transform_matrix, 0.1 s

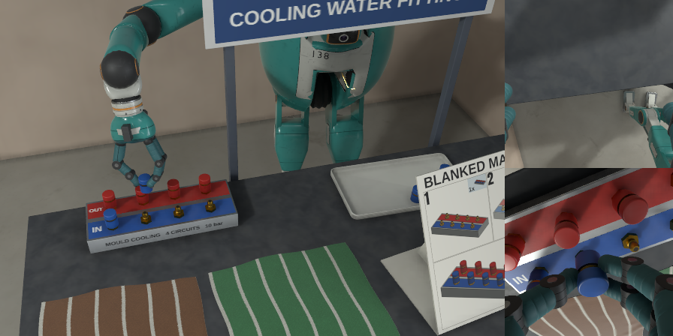R 581 -485 123, 30 10 -95, 9 99 13, 15, tips 0 -16 144, 12 16 146, -12 16 146. L 373 485 266, 13 0 -99, 1 -100 0, 126, tips 0 75 145, 12 -74 147, -12 -74 147. Base. Camera 1458 -307 877, -77 4 -64, 6 100 -1
right matrix: -0.950 0.092 0.300 0.581 0.126 0.987 0.095 -0.485 -0.287 0.128 -0.949 0.123; gripper: 0.015; thumb: 0.000 -0.016 0.144; index: 0.012 0.016 0.146; middle: -0.012 0.016 0.146
left matrix: 0.992 0.005 0.125 0.373 0.005 -1.000 0.000 0.485 0.125 0.001 -0.992 0.266; gripper: 0.126; thumb: 0.000 0.075 0.145; index: 0.012 -0.074 0.147; middle: -0.012 -0.074 0.147
base: 0.000 0.000 0.000

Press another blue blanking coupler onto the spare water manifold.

right matrix: -0.948 0.092 0.305 0.611 0.124 0.988 0.087 -0.487 -0.294 0.120 -0.948 0.118; gripper: 0.001; thumb: 0.000 0.009 0.131; index: 0.012 -0.005 0.136; middle: -0.012 -0.007 0.135
left matrix: 0.992 0.005 0.126 0.373 0.005 -1.000 -0.002 0.485 0.126 0.003 -0.992 0.266
